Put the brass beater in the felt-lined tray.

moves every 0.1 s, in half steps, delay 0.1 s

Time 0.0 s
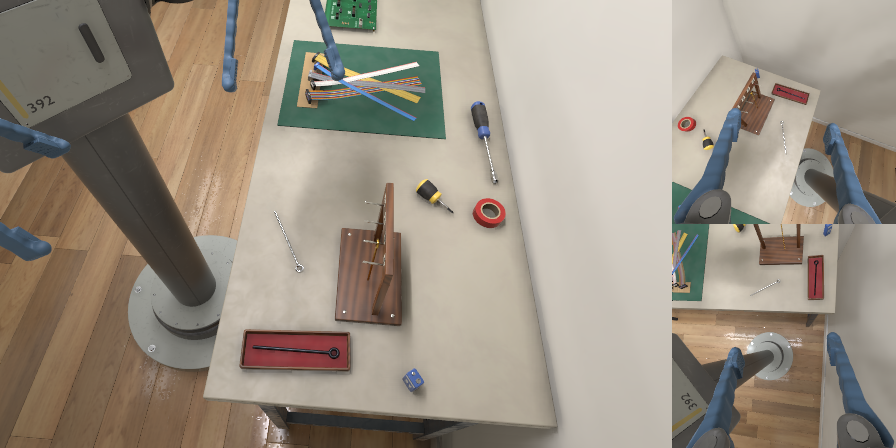C559 R422607318542590511515506401124e320544274 L488595357513575435401504484124e527593449

hold
L501506494500496500500
L503514486503488501493
L507526471506476501500
L512540456507464503482
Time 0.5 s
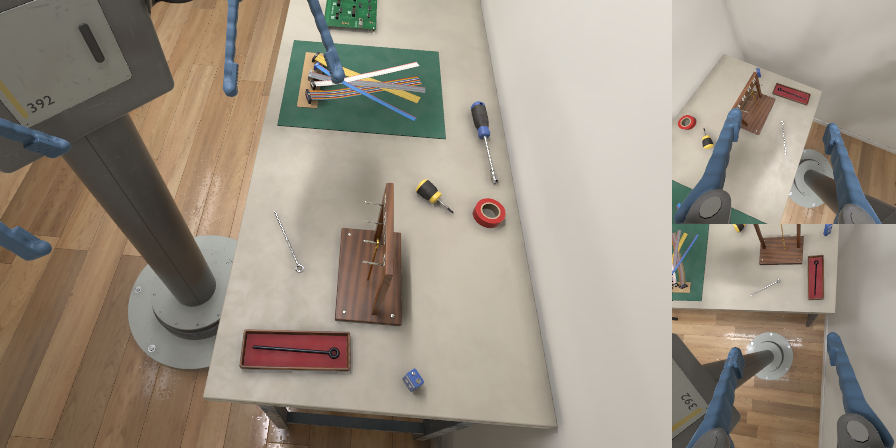C559 R422607318542590511515506401124e320544274 L489597355517576437402504479117e528593446

L516554448508456502500
L517562446507452500484
L518568447506450498500
L519572449506450498479e500464416
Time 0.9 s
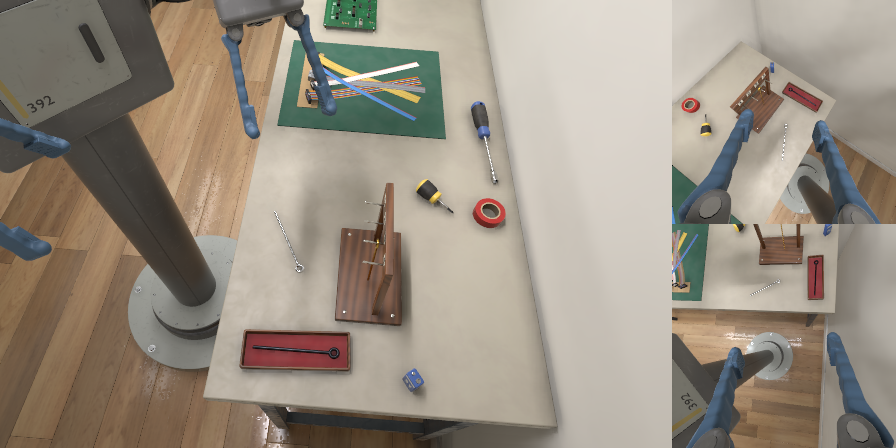C559 R422607318542590511515505401124e320544274 L491606346530579447411504455089e529589431

L522578450503450498500e495456424
L524582453503448498477e492452426
L526588456502448496500e488456424
L531594460501448494481e486464421
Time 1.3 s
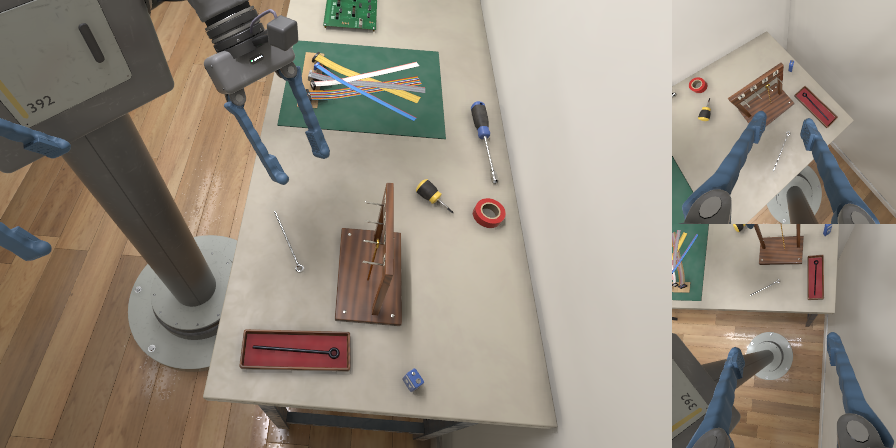C559 R422607318542590511515505401124e320544274 L495619338545580459427506432050e528582419

L533600464498450494500e484470422
L534606468496450493494e480472422
L536610471493450493500e477478422
L538616475492450491500e475484418
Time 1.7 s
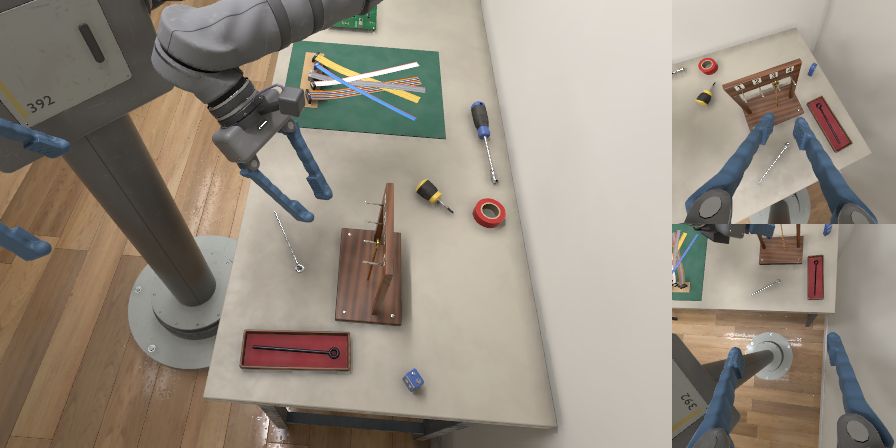C559 R422607318542590511515505401124e320544274 L500636333557578473449508414030e525578406

L542618480490454492500e474490421
L541618485487456492500e473496427
L535602491487464494500e476502439
L526578495488474496500e482506454
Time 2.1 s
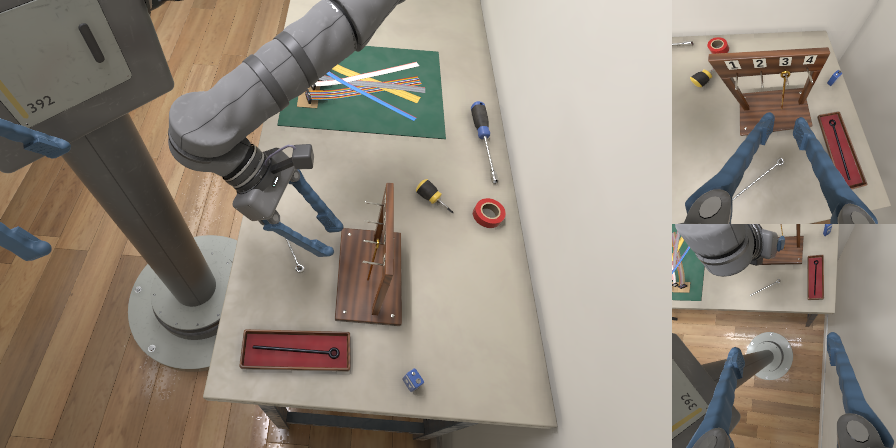C559 R422607318542590511515505401124e320544274 L507654330566573484473504404030e520577393

L518550498491484497500e490504473
L509526499494492499500
hold
hold
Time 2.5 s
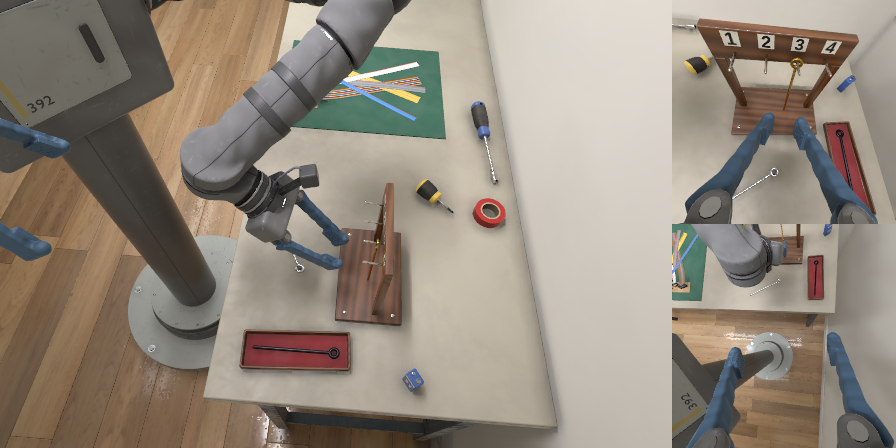C559 R422607318542590511515506401124e320544274 L509661329568572486480500402030e519577390

hold
L500502500
L504506499
L511516498500500500492
L524530496e504510502
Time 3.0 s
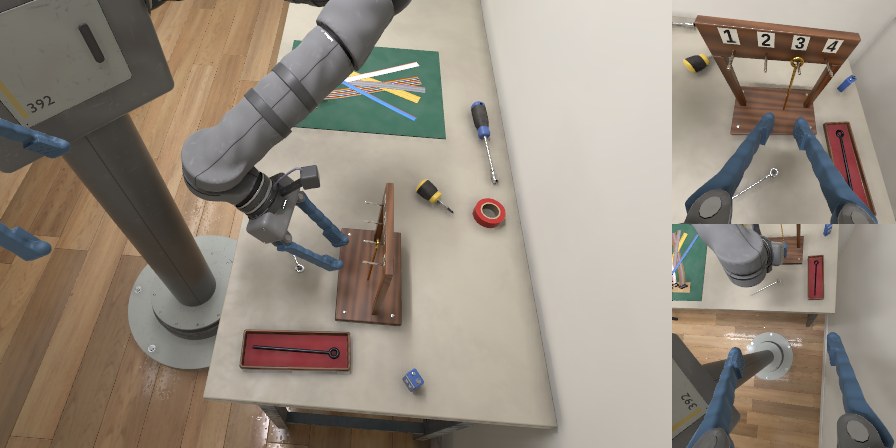C559 R422607318542590511515506401124e320544274 L509661329568572486480500402030e519578390

L534546494e504514502
L545556492e505518504
L551560490e506522506
L551554490e507522507
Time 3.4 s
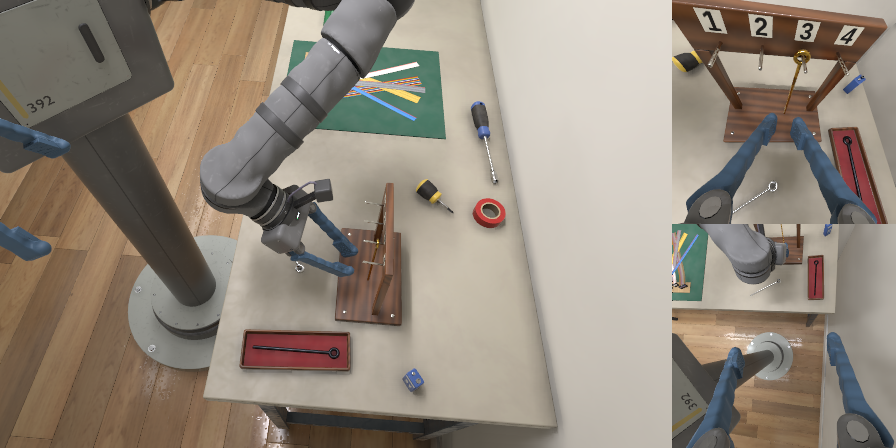C559 R422607318542590511515506401124e320544274 L516670328568572486480500402022e520581390

L545544492e506520508
L536532493e506516508
L527522494e506512508
Le504506507
